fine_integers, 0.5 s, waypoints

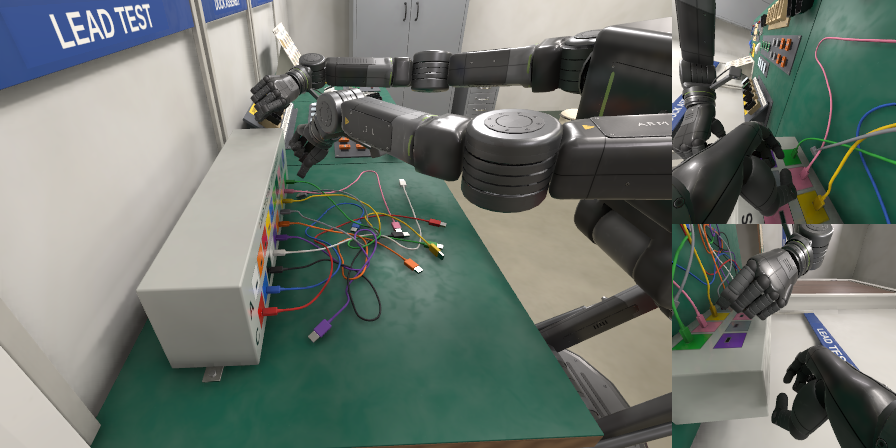R 736 -308 173, 80 29 -52, -9 92 37, 6, tips 17 31 106, 18 62 108, 6 43 74, -10 40 66, -21 39 59. L 632 -212 83, 58 -5 -82, 8 100 0, 6, tips 18 -32 105, 18 -63 107, 7 -43 74, -10 -40 66, -21 -39 59. Base. Camera 569 512 431, -2 -83 -56, -100 4 -2
73627,-30802,17293,1123,21534,4728,635,1724,3149,10644,1781,6236,10781,603,4332,7394,-960,4024,6615,-2141,3871,5927,63198,-21210,8303,1024,25244,-305,637,1768,-3161,10549,1794,-6265,10719,655,-4330,7381,-988,-4027,6579,-2122,-3919,5938,0,0,0

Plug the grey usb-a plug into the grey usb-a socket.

73628,-30806,17345,1123,21534,4726,609,1738,3093,10651,1794,6249,10751,572,4330,7350,-962,4028,6631,-2091,3881,5889,60961,-21307,7104,5054,25152,-1505,667,1778,-3078,10645,1796,-6246,10817,654,-4354,7350,-991,-4030,6624,-2142,-3923,5991,-1,10,1
